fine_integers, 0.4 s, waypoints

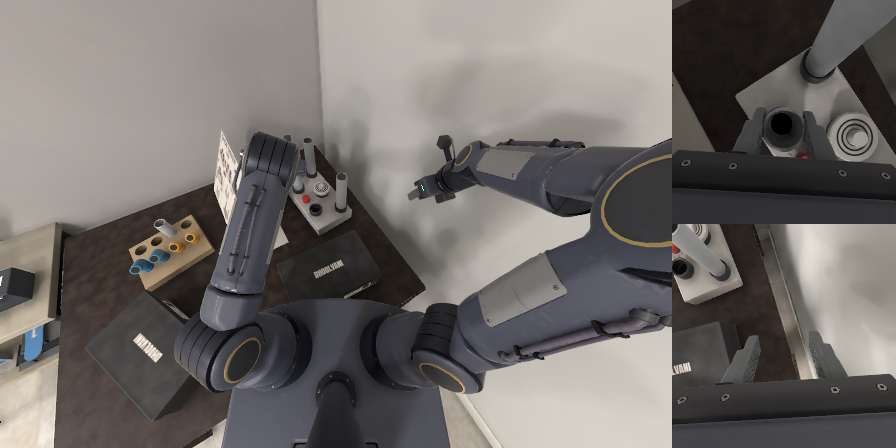R 451 -247 337, 41 13 -91, 30 -95 0, 53. L 698 166 153, 46 -2 -89, -5 -100 0, 39. Base. Head 0 59. Camera 41 -1 847, 52 0 -86, 0 -100 0
45104,-24712,33653,-29668,-4595,-6620,5269,69781,16623,15347,30421,-807,7433,3864,0,0,0,14,10275

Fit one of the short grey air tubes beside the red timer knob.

45050,-24718,33684,-29681,-4601,-6615,5269,69678,16616,13410,30408,-800,7420,7,19,-4,-4,15,10272
